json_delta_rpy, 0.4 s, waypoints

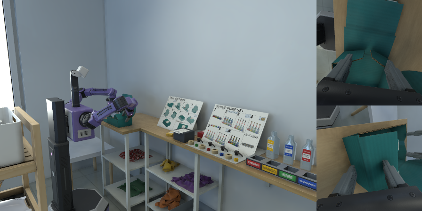R 453 -86 84, 1 67 -74, 0 74 67, 61. L 461 148 81, 0 -5 -100, 100 -1 0, 76. Base. Camera -615 -1943 602, 60 77 -19, 79 -62 0

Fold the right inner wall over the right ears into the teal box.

{"right": {"position": {"x": 2.1, "y": 4.7, "z": -0.3}, "rotation": {"roll": -1.3, "pitch": 0.3, "yaw": -0.1}}, "left": {"position": {"x": 1.7, "y": 0.9, "z": -12.0}, "rotation": {"roll": 0.0, "pitch": 0.1, "yaw": 0.0}, "grip": 0.73}}
